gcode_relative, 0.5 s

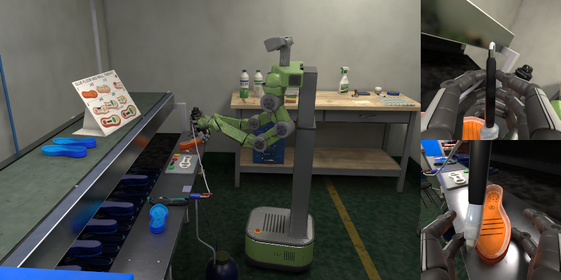R 612 -77 31, 36 87 -35, 92 -39 0, 111, tips 18 -65 146, 18 62 147, -18 41 146, -18 -41 147. L 620 -49 179, 79 -61 -8, -54 -75 39, 9, tips 18 12 145, 18 -13 145, -18 -14 146, -18 13 146. Base. Camera -47 2258 869, 22 -92 -33, -97 -23 -1

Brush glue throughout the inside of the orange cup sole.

T1 G91 G1 X0.0 Y0.0 Z0.0 A0.0 B0.0 C0.0 S110.4
T2 G91 G1 X13.8 Y-25.3 Z-1.3 A-0.6 B-0.8 C2.0 S0.0
M100 (base) -0.1 0.1 0.1
